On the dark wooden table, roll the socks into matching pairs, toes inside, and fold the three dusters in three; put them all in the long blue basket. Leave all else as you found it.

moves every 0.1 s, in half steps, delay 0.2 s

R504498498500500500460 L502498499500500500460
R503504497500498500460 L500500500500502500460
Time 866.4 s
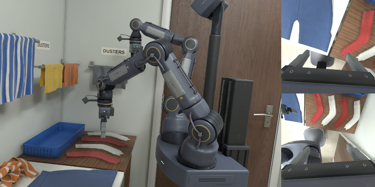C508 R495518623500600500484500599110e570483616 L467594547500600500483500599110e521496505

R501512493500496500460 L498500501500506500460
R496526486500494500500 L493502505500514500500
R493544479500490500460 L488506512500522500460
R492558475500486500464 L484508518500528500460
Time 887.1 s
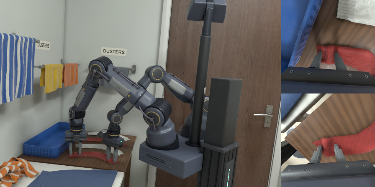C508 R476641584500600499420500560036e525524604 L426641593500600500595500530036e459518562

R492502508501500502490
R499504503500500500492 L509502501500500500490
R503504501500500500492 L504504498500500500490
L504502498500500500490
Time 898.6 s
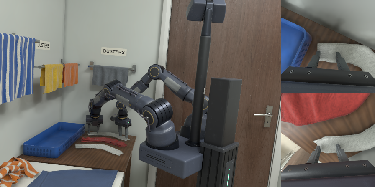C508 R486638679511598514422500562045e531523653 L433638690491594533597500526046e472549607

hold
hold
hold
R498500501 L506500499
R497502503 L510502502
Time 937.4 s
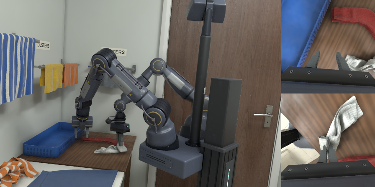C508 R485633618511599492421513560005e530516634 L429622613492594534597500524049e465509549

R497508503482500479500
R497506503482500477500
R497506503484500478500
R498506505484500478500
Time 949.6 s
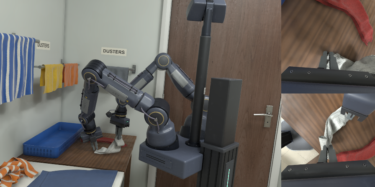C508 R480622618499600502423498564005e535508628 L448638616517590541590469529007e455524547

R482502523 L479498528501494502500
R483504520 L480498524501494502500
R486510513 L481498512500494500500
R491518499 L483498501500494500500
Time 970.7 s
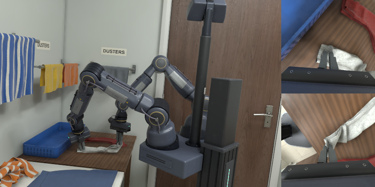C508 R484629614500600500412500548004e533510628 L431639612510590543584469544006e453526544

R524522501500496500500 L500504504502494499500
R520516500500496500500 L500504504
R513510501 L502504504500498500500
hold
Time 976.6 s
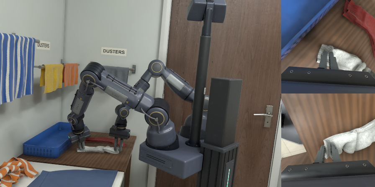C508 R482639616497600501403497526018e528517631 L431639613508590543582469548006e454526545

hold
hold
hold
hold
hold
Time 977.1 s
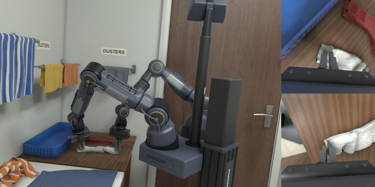C508 R482639616497600501403497526005e528517631 L431639613508590543582469548006e454526545

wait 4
R506496499499500498500
R510490498
R516486497498500496500
R522484495498500496500
R525488493498500496500
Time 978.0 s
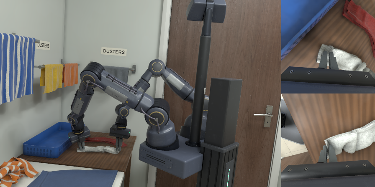C508 R484637615498600500403498526005e529516631 L431639613508590543582469548006e453526545

R527490493
R524490494500500496500
R516486497499500494500
R506480499498498490500
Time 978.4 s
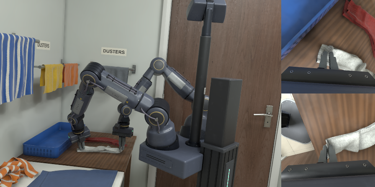C508 R488635614501600500403501526005e531513631 L431639613508590543582469548006e453526545

R496474502496498486500
R488472503495498483500
R486474504494498481500
R482478503495498483500
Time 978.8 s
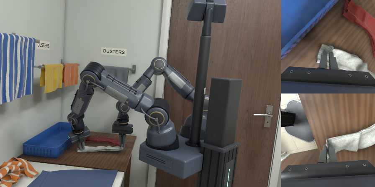C508 R488631614508600498403508525005e532513633 L431639613508590543582469548006e454526545

R478484505497498482500
R475488507497498482500
R475490507497498482500
R475494507496498484500
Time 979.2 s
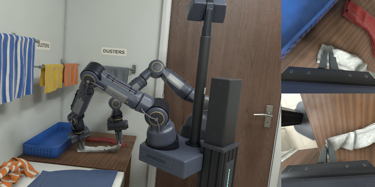C508 R484627615521598495405522523005e529518636 L431639613508590543582469548006e453526545

R476498506496498484500
R476506506496500484500
R478512505498500486500
R478516505498500486500
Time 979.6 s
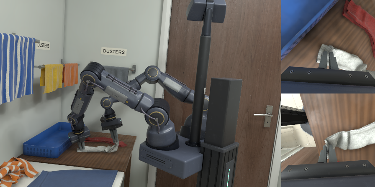C508 R478626616532594492408533521005e524527637 L431639613508590543582469548006e454526545

R478516505497500488500
R481518506497500488500
R487518505499500492500
R490522502499500494500
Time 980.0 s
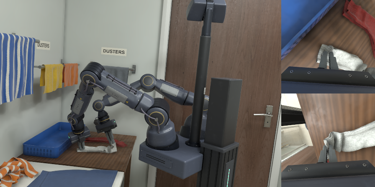C508 R473630617542590490412543520005e518542634 L431639613508590543582469548006e454526545

R492522501498500496500
R494520502498500496500
R497512503
R500506500
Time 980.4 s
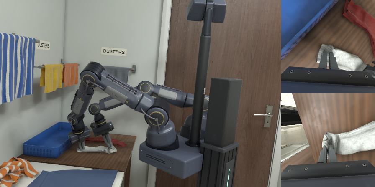C508 R471634618545589490414546520005e516549632 L431639613508590543582469548006e454526545

hold
hold
hold
hold
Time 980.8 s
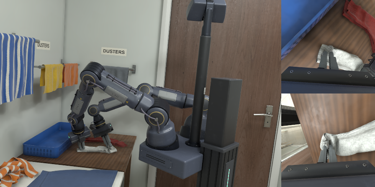C508 R470636618546588489414547520005e515552632 L431639613508590543582469548006e454526545

R503498501500500500517
R503496501
R503494501
R502492499
R498486501501500502500
R493482503501500506500
R489478505501500508500
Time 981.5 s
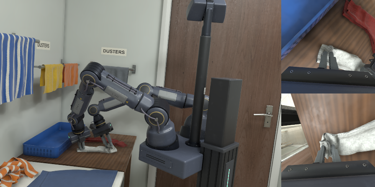C508 R470635618546588489414547520022e515552631 L431639613508590543582469548006e454526545

R488476503502500510500
R488474503502500510500
R490474502503500512500
R494482502505500517500
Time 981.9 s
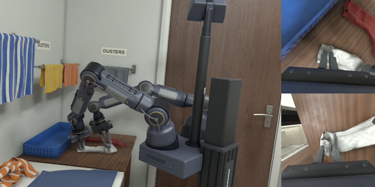C508 R468631618541591490412543520022e516548632 L431639613508590543582469548006e454526545

R503486501506500524500
R509490501506500530500
R511490500507500532500
R512490497507500532500
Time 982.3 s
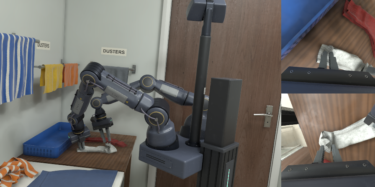C508 R466627619528596494407529522022e520534634 L431639613508590543582469548006e454526545

R512490497507500532500
R511492500505500526500e528448490
R509494501503500518500e519466490
R504496498502500510500
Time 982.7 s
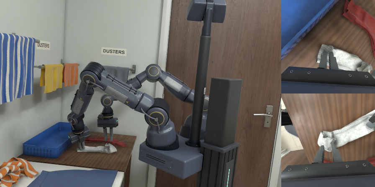C508 R468626618509600498403509522022e526522635 L431639613508590543582469548006e454526545

R502498499
hold
hold
hold
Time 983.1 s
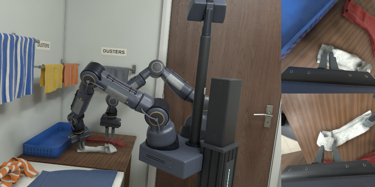C508 R469625618500600500403500523022e529518633 L431639613508590543582469548006e454526545

hold
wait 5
R504504500501504502540
R507508497501510506540
R511516495502516510540
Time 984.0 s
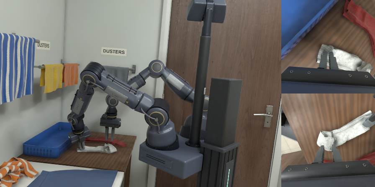C508 R469625618500600500403500523022e529518633 L431639613508590543582469548006e454526545

R513522495503520512540
R511526495505520511539
R509526496505516511500
R507526497504510509500
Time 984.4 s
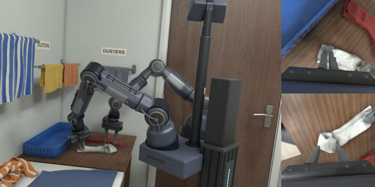C508 R471629617494600502406493534054e529516631 L431639613508590543582469548006e454526545

R506526498501504508500
R504528500503500507500
R503526501503498507500
R502520499502500506500
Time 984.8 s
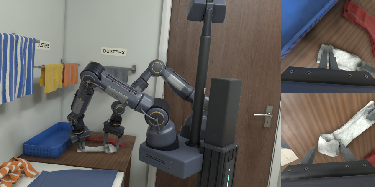C508 R471635617487599505409486539071e528517625 L431639613508590543582469548006e454526545

R503512501
R502506499501500502500
hold
hold
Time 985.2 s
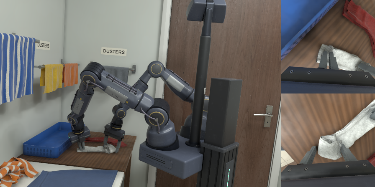C508 R471639617485599507409483539071e527518623 L431639613508590543582469548006e454526545

R503498501
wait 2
R507500497500500500460
R515500494500500500460
R521498493501500502460
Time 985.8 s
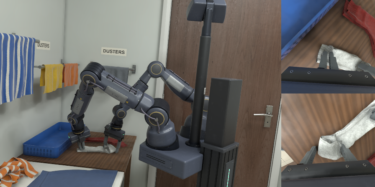C508 R472639617484599507409483539071e527518623 L431639613508590543582469548006e454526545

R521496493
R519498494500500500460
R515498494500500500473
R511500495
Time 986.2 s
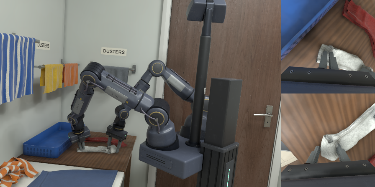C508 R475639615484598507410482539042e528516621 L431639613508590543582469548006e454526545

hold
hold
hold
hold
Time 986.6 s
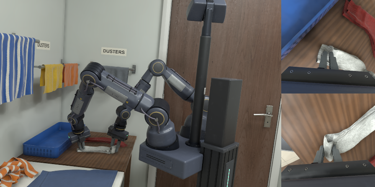C508 R476639615484598507410482539022e529516620 L431639613508590543582469548006e454526545

R503498501
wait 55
R502500499500500500490
R502500499500500500490
R503498501500500500490
R503498501
R503498501500500500491
R502500499500500500493
R502500499500500500493
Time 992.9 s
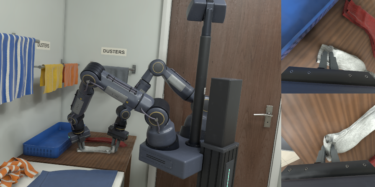C508 R477639615484598507410482539013e529516620 L431639613508590543582469548006e454526545

hold
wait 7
R501494502498498496500 L503504501503500501500
R503490501497496493500 L505502502505500502500
R502482499495494489500 L507502501508500503500
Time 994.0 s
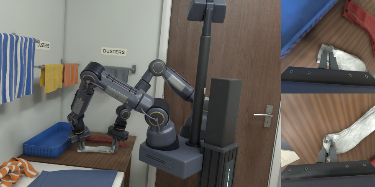C508 R476639615484598507409482539008e529516620 L431639613508590543582469548006e454526545

R502478499494492485500 L507502501508500503500
R498478501492490482500 L510502502508500503500
R497480503491490480500 L512502502507500501500
R494482502493490479500 L512502502507500501500
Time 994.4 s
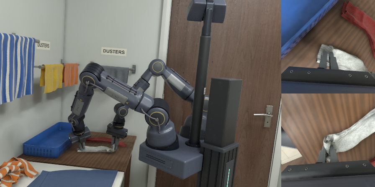C508 R476636614491600503407490535008e529516626 L431638613506588547583469547007e453527542

R493482503493490479500 L511502500507500501500
R493484503493492479500 L511502500507502501500
R493488503495492478500 L511502500507500501500
R491494504495490478500 L512502502507500501500
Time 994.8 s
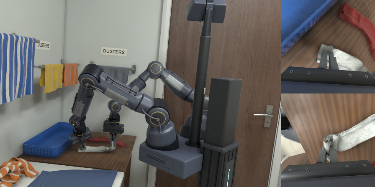C508 R475631615508600497404508528008e526522634 L433638613505585552583468545007e453529537

R490500502494490476500 L512502502507500501500
R487502505494490476500 L510502502508502503500
R487504505495490478500 L512502502508502503500
R488508503496492480500 L511502500507500501500
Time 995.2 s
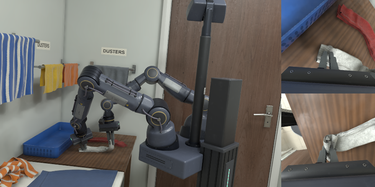C508 R472631616524597495405525521008e521532634 L434638613503583556584467543007e453531533

R492512501496494480500 L511502500507500501500
R492516501498494481500 L509502501507500501500
R494516502497496484500 L509502501507500501500
R496514502499496487500 L509502501
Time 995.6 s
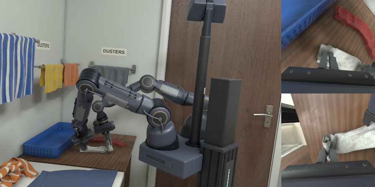C508 R470632616537593493408537515008e517542632 L435638613502580560585467541007e453533529

R499508503498498490500 L509504501
L507504501502502499500
R503502501
hold
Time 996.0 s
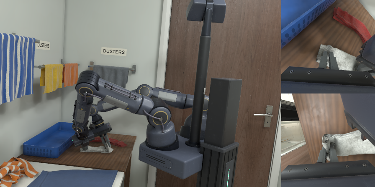C508 R468635617546588493413547512008e514556628 L436638613501578563585466540007e453535526

hold
hold
R504496498500500500518
hold
R504494500
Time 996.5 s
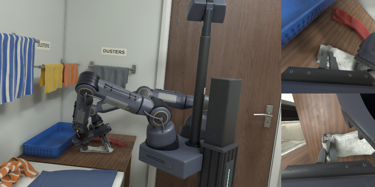C508 R468635617547588493413547512008e514556628 L436638613502577563585466539007e453535525

R504492500
R501488502502500504500
R496484500502500506500
R490478502502500510500
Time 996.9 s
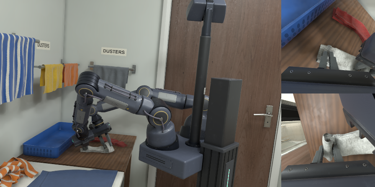C508 R468634617546588493412547512026e514555629 L436638613502577563585466539007e453535525

R486478504503500512500
R484476504503500516500
R482478503502500521500
R482478503502500525500
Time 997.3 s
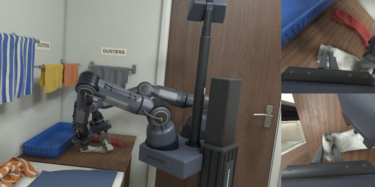C508 R465630617539592495409539513026e516548629 L436638613502577563585466539006e453535525

R488478503504500529500
R500478500505500528500
R514480498505500526500
R523484497503500527500
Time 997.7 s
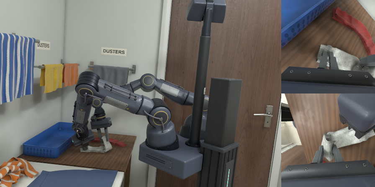C508 R462626618521598498403521514026e520534632 L436638613502577563585466539007e453535525

R525484498503500527500
R521486498502500521500
R516488497502500514500
hold
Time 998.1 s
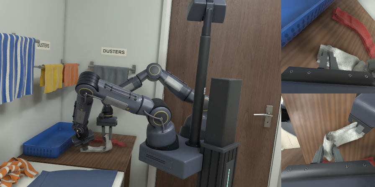C508 R466623617503600500401503514026e527520634 L436638613502577563585466539007e453535525

hold
R503500501
hold
hold
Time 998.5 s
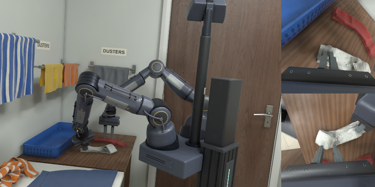C508 R467622617500600500401500514026e529518634 L436638613502577563585466539007e453535525

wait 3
R504502498501502502540
R506508498502506504540
R507516495500512504540
R508522494500516504540
R509526496500516504540
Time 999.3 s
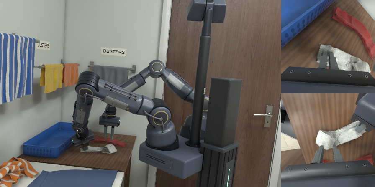C508 R468624617499600501401499517026e529518633 L436638613502577563585466539007e453535525

R509528496502512504540
R506528498501506502540
R504528498500504500528
R503526501
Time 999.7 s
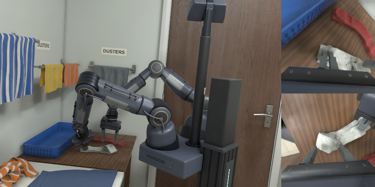C508 R469628616497600501403497526073e528518632 L436638613502577563585466539007e453535525

R502528499
R502528499
R503526501
R503520501
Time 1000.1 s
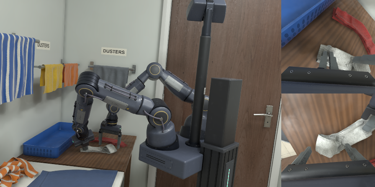C508 R469634616497600501404497528101e526522631 L436638613502577563585466539007e453535525

R500510500
R502504499
hold
hold
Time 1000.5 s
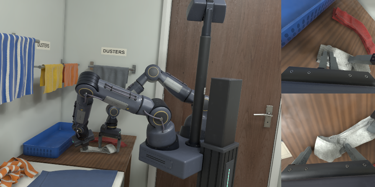C508 R469639616497600501404497528101e524524631 L436638613502577563585466539007e453535525

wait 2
R508500499501498502460
R516500496499498503460
R524498494498500501460
R525496493500500500500
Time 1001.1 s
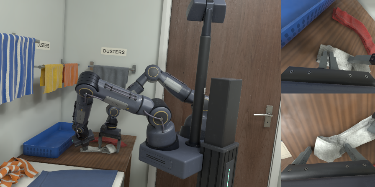C508 R469639616497600501404496527101e524524631 L436638613502577563585466539006e453535525

R525496493500500500460
R525498493500500500460
R526498495500500500490
R524498494500500500490
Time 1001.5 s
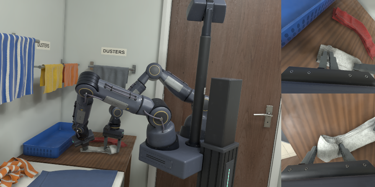C508 R474639614496600501404496527061e526521630 L436638613502577563585466539007e453535525

R514498496500500500490
R508500499500500500490
R503498501500500500490
R503498501500500500490
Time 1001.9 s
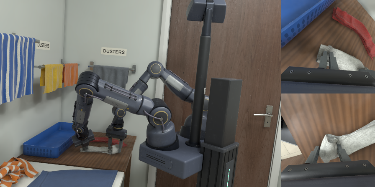C508 R478639613496600501404496527051e527519629 L436638613502577563585466539007e453535525

R502498499500500500490
hold
hold
R503500501
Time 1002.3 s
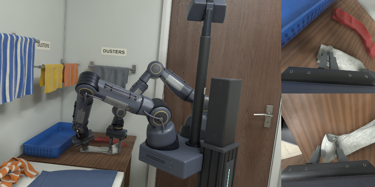C508 R478639613496600501404496527041e527519629 L436638613502577563585466539006e453535525

R503500501500500500497
hold
hold
R503500501500500500507
